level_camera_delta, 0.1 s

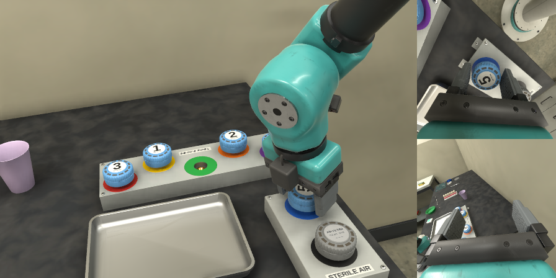R 181 136 786, -98 15 15, 16 8 98, 94. L 123 382 450, 19 97 17, 66 1 -75, 59. Camera 442, -3 53 85, 100 6 0

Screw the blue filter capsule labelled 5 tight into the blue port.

R500500500 L500499500500453500500
